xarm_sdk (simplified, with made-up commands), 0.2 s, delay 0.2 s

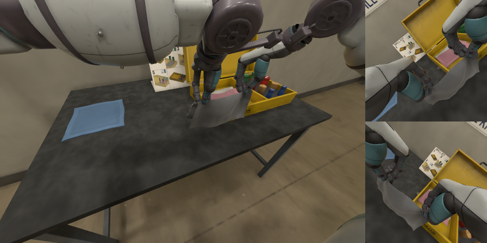R 573 -413 208, -1 0 -100, 98 21 -1, 0, tips 24 49 152, 29 68 154, 8 62 155. L 573 -233 206, 0 1 -100, -98 20 0, 0, tips 26 -51 152, 38 -67 155, 6 -63 153. Base. Head -22 42. Camera 256 -31 432, 69 -28 -67, -37 -93 0
right.set_servo_cartesian([573.4, -412.8, 208.0, -179.3, -0.3, 102.2])
right.set_gripper_position(0)
right.move_thumb(23.9, 49.2, 151.6)
right.move_index(29.4, 68.1, 153.7)
right.move_middle(8.2, 62.0, 154.7)
left.set_servo_cartesian([572.8, -233.5, 206.1, 179.8, 0.3, -101.6])
left.set_gripper_position(0)
left.move_thumb(25.7, -51.4, 151.8)
left.move_index(37.9, -66.6, 154.7)
left.move_middle(5.9, -62.5, 152.5)
base.move(0.0, 0.0, 0.0)
head.move(-22.0, 42.1)

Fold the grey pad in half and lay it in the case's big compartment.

right.set_servo_cartesian([567.1, -504.3, 204.6, -179.2, -0.1, 102.1])
right.move_thumb(25.9, 77.8, 138.2)
right.move_index(28.5, 49.1, 144.6)
right.move_middle(7.2, 49.6, 147.6)
left.set_servo_cartesian([566.0, -324.8, 202.9, 180.1, 0.0, -101.6])
left.move_thumb(25.7, -81.3, 137.7)
left.move_index(29.0, -45.7, 144.2)
left.move_middle(6.2, -55.3, 148.5)
base.move(0.0, 0.1, 0.0)
head.move(-21.9, 42.1)
